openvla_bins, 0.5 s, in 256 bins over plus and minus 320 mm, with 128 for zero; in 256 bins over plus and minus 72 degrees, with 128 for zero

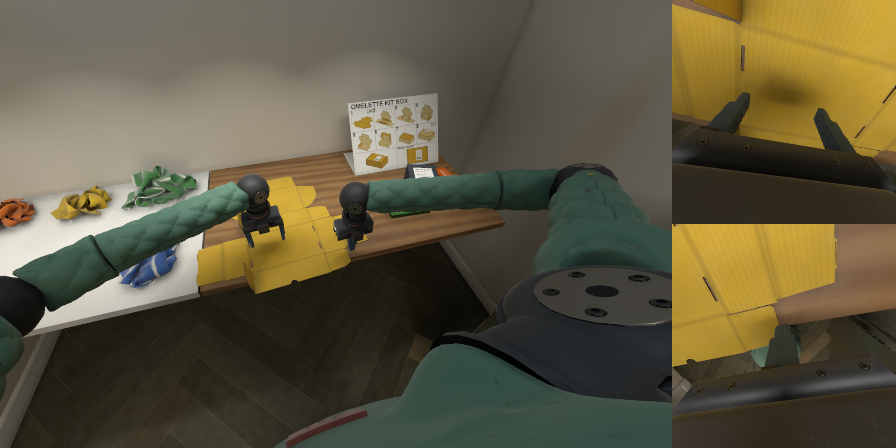R 51 72 848, -1 67 74, 95 -23 22, 0. L -226 51 861, 0 69 73, 95 -24 22, 90. Camera 716, 0 -68 -73

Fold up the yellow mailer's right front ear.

130 128 128 128 129 128 1 129 134 141 128 128 128 210
